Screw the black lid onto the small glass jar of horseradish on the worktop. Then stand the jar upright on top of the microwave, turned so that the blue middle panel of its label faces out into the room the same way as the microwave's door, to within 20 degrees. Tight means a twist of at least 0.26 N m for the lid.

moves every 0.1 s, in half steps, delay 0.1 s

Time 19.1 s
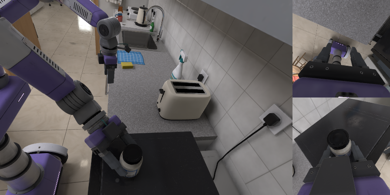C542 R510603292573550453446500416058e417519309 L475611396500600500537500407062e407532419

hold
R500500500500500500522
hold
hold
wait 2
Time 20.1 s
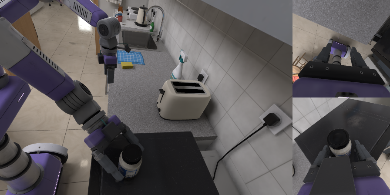C542 R510603292573550453446500416083e417518309 L475611396500600500537500407062e407532419

R445480535
R430470543500500500504
R430464543
R436462539
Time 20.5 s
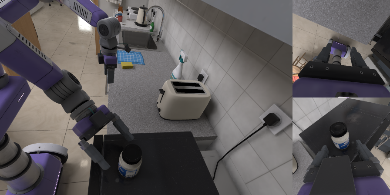C542 R499599299573550453446500416092e410513309 L475611396500600500537500407062e407532419

R451468531
R468476522
R484488510
R495496503
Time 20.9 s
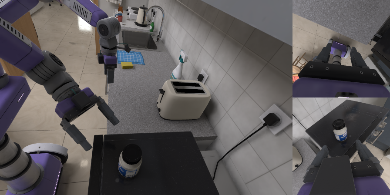C542 R488591306573550454446500416092e401508307 L475611396500600500537500407062e407532419

hold
hold
hold
hold
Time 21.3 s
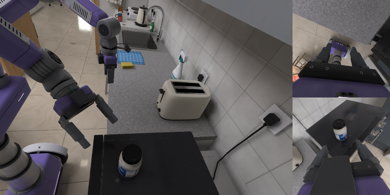C542 R488591306573550453446500416092e401508307 L475611396500600500537500407062e407532419

hold
hold
hold
hold
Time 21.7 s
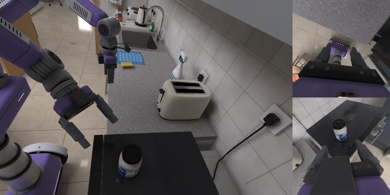C542 R488591306573550453446500416092e401508307 L475611396500600500537500407062e407532419

done
